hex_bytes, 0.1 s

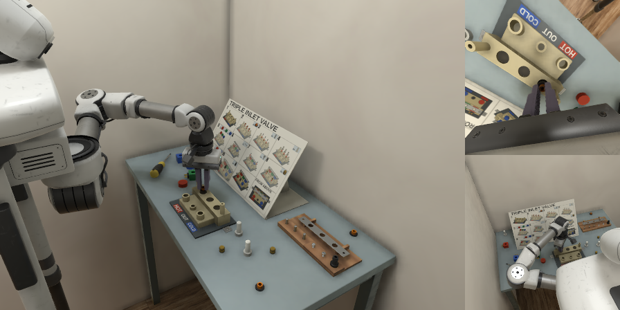R -85 581 890, 0 100 0, -99 0 16, 12. Base. Camera 646, 1 47 88, 100 -1 0

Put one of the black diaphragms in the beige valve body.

7FF80181B800800800EE3800800800
